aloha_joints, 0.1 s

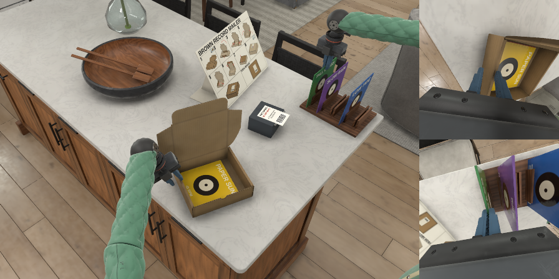R joints 107 50 -118 69 106 -80 93, 928 -547 1108, 0 0 -100, -98 -20 0, 3. L joints 72 46 -76 85 101 -79 21, 865 253 986, -10 -42 -90, -20 -88 43, 26. Torso joints 761. Base. Camera 141 614 2049, 56 -39 -73, -58 -82 0
[1.253, 0.810, -1.323, 1.477, 1.758, -1.387, 0.371, 0.24, 1.868, 0.878, -2.065, 1.208, 1.843, -1.389, 1.625, 0.03, 0.761, 0.000, 0.000, 0.000]

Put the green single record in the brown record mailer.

[1.252, 0.808, -1.326, 1.476, 1.753, -1.384, 0.375, 0.23, 1.870, 0.877, -2.064, 1.206, 1.843, -1.392, 1.624, 0.00, 0.760, 0.000, 0.000, 0.000]
